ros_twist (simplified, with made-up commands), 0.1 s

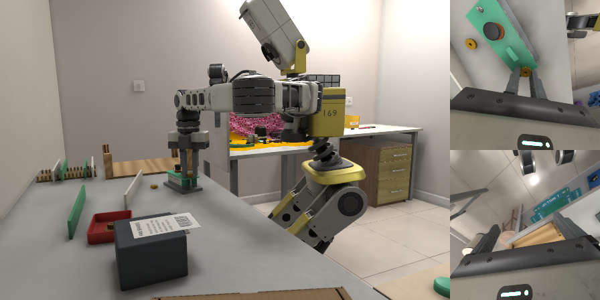R 309 -171 915, 0 0 -100, 0 100 0, 110. L 387 228 805, 0 0 -100, -98 21 0, 21. Base. Camera 284 1124 1022, 0 -99 -17, -100 1 -2

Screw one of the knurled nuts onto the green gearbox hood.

right_twist: {linear: {x: 0.000, y: 0.000, z: 0.000}, angular: {x: 0.00, y: 0.00, z: 0.00}}
right_gripper: {position: 0.110}
left_twist: {linear: {x: 0.010, y: -0.012, z: 0.000}, angular: {x: 0.00, y: 0.00, z: -2.12}}
left_gripper: {position: 0.000}
cmd_vel: {linear: {x: 0.000, y: 0.000}, angular: {z: 0.00}}
